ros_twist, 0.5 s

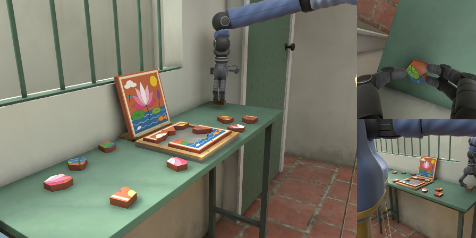R 436 -761 840, 1 0 -100, 31 95 0, 44, tips 0 -35 160, 15 31 161, -15 31 160. Base. Camera 753 712 1189, -7 -96 -28, -100 8 -2

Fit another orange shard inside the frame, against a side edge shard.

twist: {linear: {x: 0.063, y: 0.180, z: 0.044}, angular: {x: -0.01, y: 0.01, z: 1.48}}
gripper: {position: 0.029}
thumb: {thumb_x: 0.000, thumb_y: 0.000, thumb_z: 0.000}
index: {index_x: 0.000, index_y: 0.000, index_z: 0.000}
middle: {middle_x: 0.000, middle_y: 0.000, middle_z: 0.000}
cmd_vel: {linear: {x: 0.000, y: 0.000}, angular: {z: 0.000}}
